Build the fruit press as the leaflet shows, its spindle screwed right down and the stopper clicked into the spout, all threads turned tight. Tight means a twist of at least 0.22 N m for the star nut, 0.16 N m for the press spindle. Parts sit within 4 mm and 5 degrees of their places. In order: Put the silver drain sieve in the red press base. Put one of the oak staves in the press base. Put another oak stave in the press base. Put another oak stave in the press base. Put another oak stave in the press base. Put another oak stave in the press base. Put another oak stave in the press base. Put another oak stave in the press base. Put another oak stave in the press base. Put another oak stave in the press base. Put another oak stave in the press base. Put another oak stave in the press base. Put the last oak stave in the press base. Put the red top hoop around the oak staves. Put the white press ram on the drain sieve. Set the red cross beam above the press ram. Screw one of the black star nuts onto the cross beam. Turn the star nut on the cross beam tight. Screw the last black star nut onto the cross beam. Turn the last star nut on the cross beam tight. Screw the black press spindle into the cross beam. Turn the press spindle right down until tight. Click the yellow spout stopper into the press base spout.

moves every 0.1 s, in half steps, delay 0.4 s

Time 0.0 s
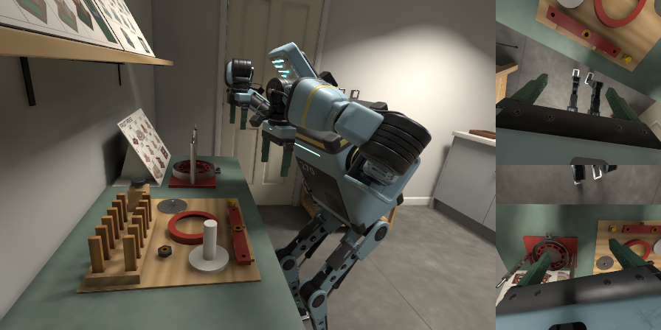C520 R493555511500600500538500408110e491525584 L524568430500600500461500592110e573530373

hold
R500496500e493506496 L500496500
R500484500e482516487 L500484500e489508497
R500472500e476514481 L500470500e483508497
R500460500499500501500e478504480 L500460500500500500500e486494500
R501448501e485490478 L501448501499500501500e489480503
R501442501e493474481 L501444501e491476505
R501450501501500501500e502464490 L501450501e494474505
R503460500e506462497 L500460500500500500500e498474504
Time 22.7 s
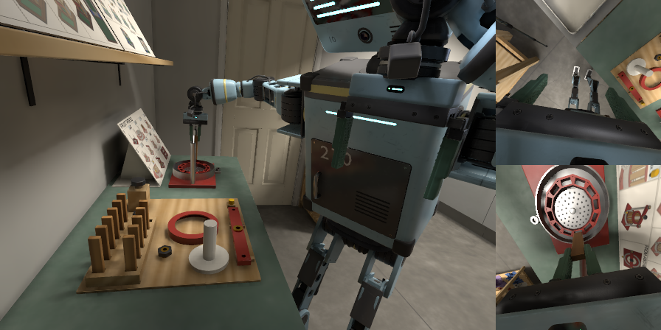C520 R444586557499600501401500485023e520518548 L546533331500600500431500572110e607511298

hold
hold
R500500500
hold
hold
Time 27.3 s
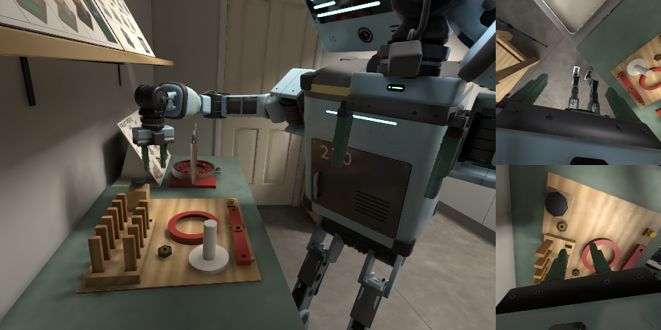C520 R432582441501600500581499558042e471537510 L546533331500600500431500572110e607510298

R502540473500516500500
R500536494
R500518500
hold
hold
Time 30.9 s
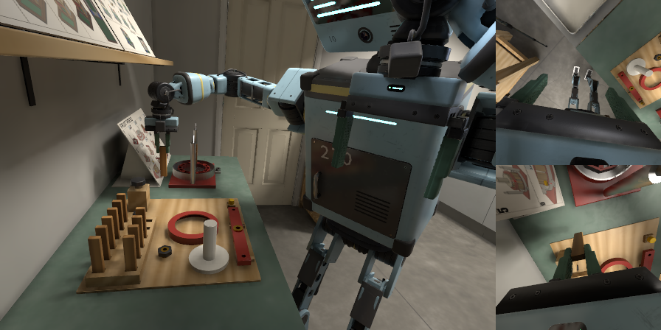C520 R426581486500600500599500516023e488515531 L546533331500600500431500572110e608511298

R583506576e580460523
R569516553
R542532529500500497500
R514542512
R501530501
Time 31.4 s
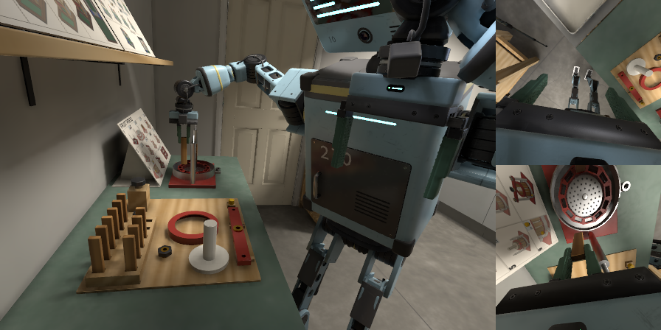C520 R441579520500600501599500514023e508499540 L546533331500600500431500572110e607511298

hold
hold
R500498500
R497502500
R496518498500500503500
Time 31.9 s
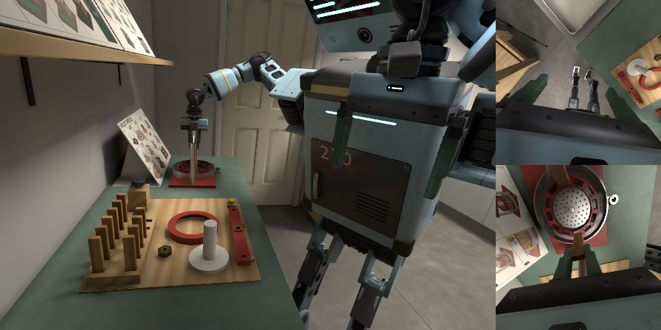C520 R448586526501600501599499515023e515496542 L546533331500600500431500572110e607511298

R494534497501500504500
R497536497
R499532499
R500530500e491514503
R500526500e494514503
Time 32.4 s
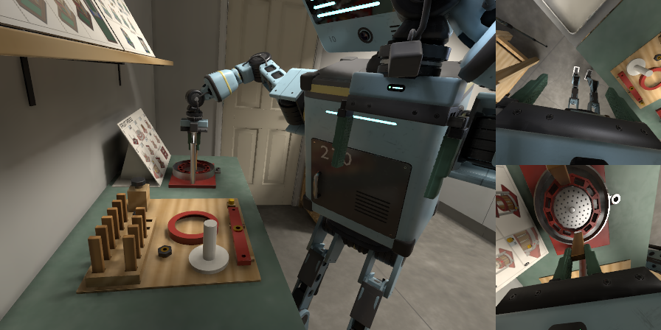C520 R448588526500600501599500514023e515497542 L546533331500600500431500572110e607511298

R500516500
hold
hold
hold
R500506500500500500510
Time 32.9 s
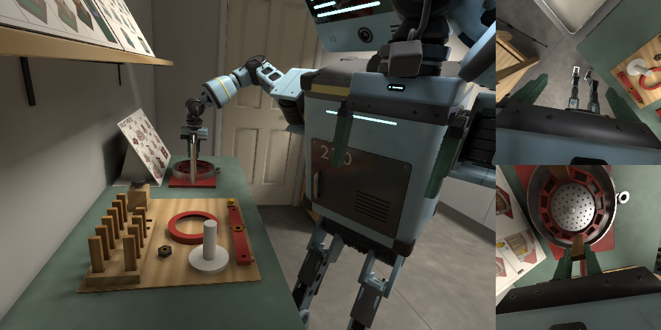C520 R448596525499600501599501515023e511500542 L546533331500600500431500572110e607510298

R500506500500500500507
hold
hold
R501494501
R501470501
R496444498500498500500
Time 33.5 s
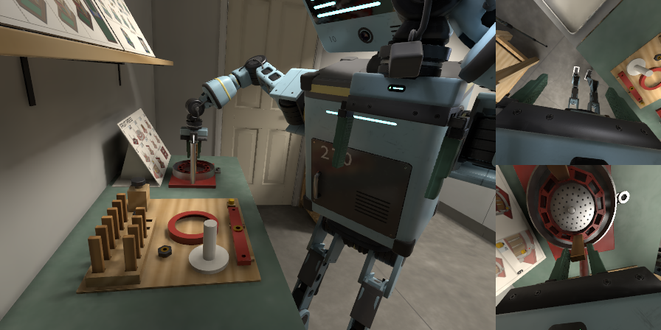C520 R448597525499600502599501514031e511500542 L546533331500600500431500572110e607511298

R483430488500490500500
R465430472500482500500
R435450452500472500500e455522490
R413474428500464500500e424548481
R416492406500460500500
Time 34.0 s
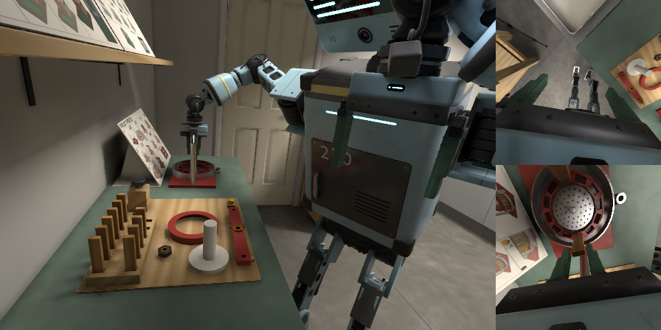C520 R448593525499600501599501515030e513498542 L546533331500600500431500572110e607511298

R437500389500456500500
R462500379500452500500
R487502372500450500500
R504504370500450500500
R511504369500450500500
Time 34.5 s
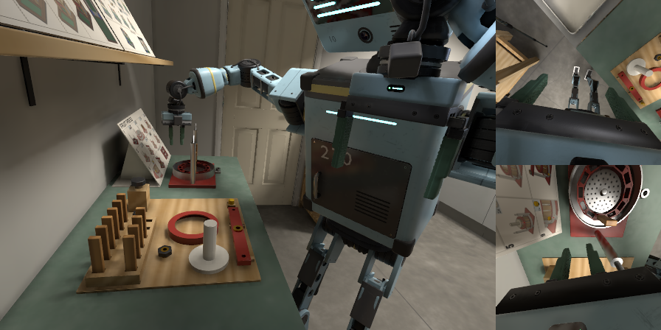C520 R430580509499600501591500542030e500505537 L546534331501600500431500572110e607511298

R514504369499448501500
R515502370499448501500
R516502372501448501500e444572421
R518504370501450501500e447564409
R516502369500452500500e452554400
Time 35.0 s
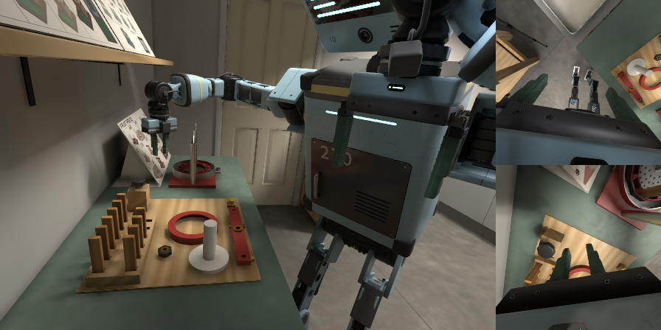C520 R427580474500600501562500578030e483521527 L546533331500600500431500572110e607511298

R516504369500454500500
R515504370500458500500
R515506373500462500500e471520390
R514512390500470500500e480504409
R511518415499478501500e489504430
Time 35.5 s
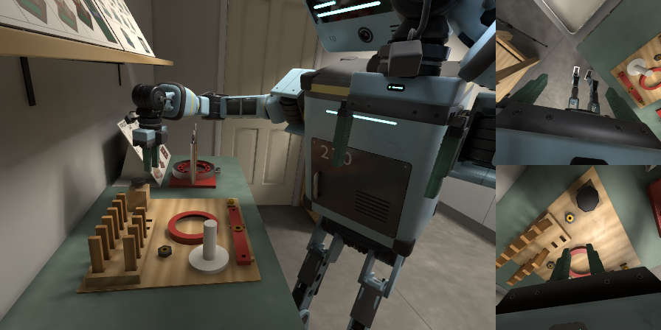C520 R431581439499600501519499598030e468540504 L546533331500600500431500572110e608510298

R506530453499486501500
R502542484
R500530497
hold
hold
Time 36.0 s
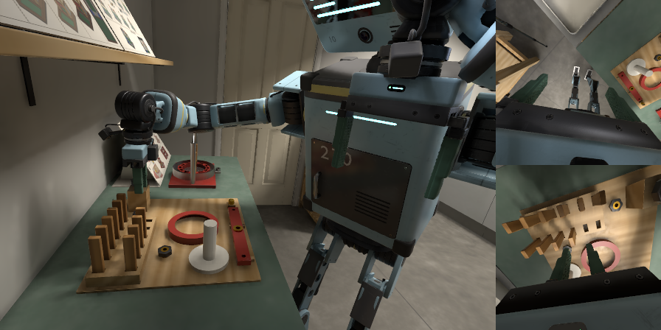C520 R435584407499600501486499599030e461545478 L546533330500600500431500572110e607511298

hold
R499522501
R499546501499500499500
R499554501
R500546500
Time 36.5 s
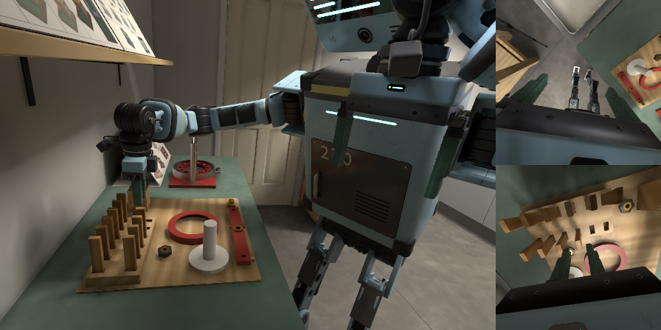C520 R435590405499600501484499599030e462547476 L546533331500600500431500572110e607511298

R501528499
hold
hold
hold
R500500500500500500470
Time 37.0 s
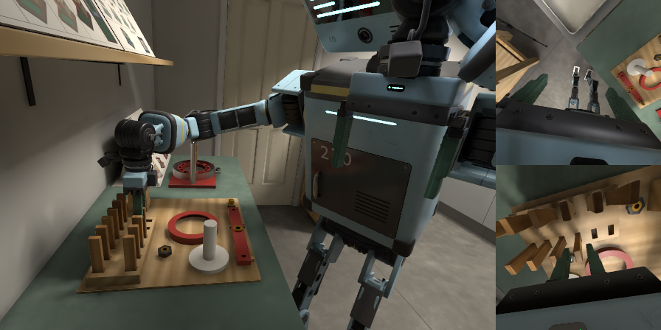C520 R435601406500600500484500599030e463551477 L546533331500600500431500572110e607511298

hold
hold
hold
R500494500
R500482500
R500466500
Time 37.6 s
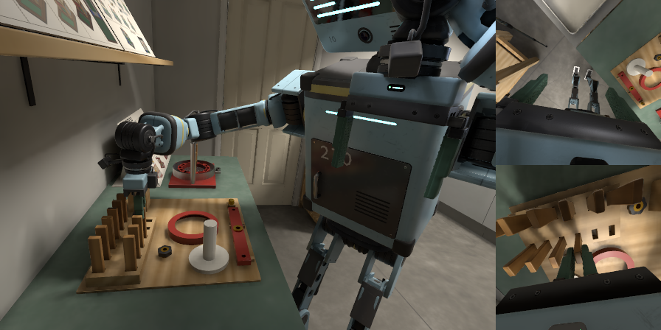C520 R435601405499600500484500599014e463551477 L546533331500600500431500572110e607511298

R500452500
R501448516
R502454540500504500500
R501466574500508500500
R504480609501512499500
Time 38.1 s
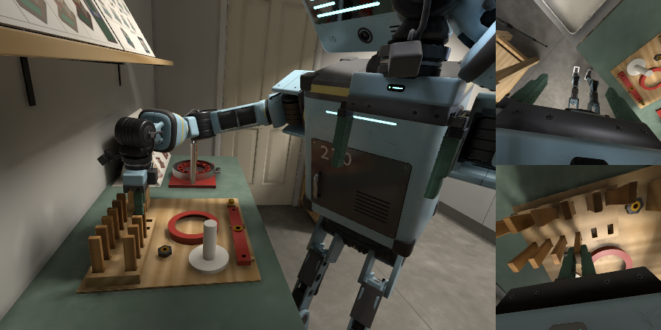C520 R435598405499600500484500599011e463550477 L546533331500600500431500572110e607511298

R505488630501516499500
R505490636500518500500
R506490637500518500500
R508490636501518499500
R506490635501518499500
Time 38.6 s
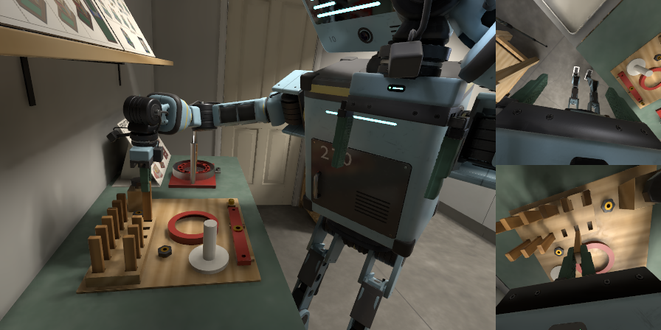C520 R435586420499600500489500599011e464544491 L546533330500600500431500572110e607511298

R505490633500520500500
R505490636499522499500
R505490636501520499500e580420559
R505488636501520499500e577438546
R503488634500518500500e574448537
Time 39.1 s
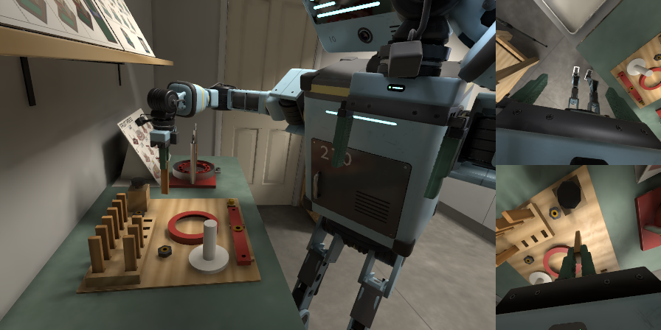C520 R437584458499600501506499600011e479527523 L546533331500600500431500572110e607511298

R505490636500518500500e570454530
R505490636500516500500e560466523
R504494623501514501500e548480518
R503504602503510500500
R502518569501508499500
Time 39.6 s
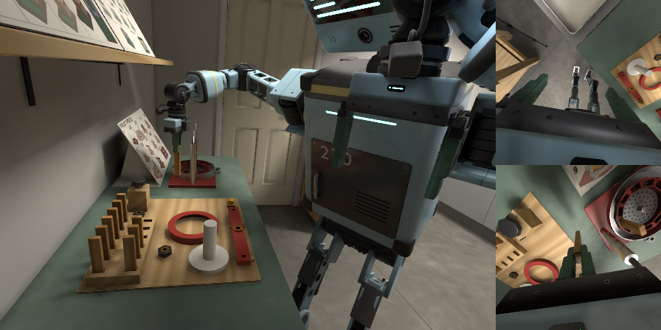C520 R438581492499600501523499597011e500507538 L546533331500600500431500572110e607511298

R501536533
R500536508
R500520500
hold
hold
